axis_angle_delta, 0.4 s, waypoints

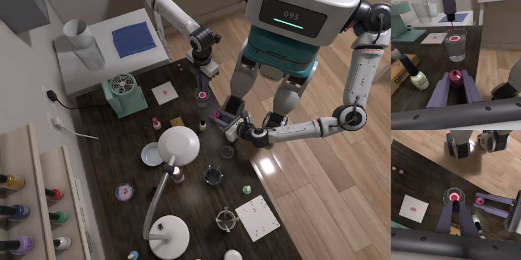R 351 -220 145, 0 0 -100, 34 94 0, 16. L 390 -137 18, -29 -82 -50, -94 33 0, 31. Base. Camera 859 44 994, -34 -22 -91, -46 89 -4

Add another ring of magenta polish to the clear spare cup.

right position: 2.9 6.0 -1.0; rotation: -0.66 0.75 0.02 0.2; gripper: 1.0
left position: 0.0 0.0 0.0; gripper: 2.6
base: 0.0 0.0 0.0
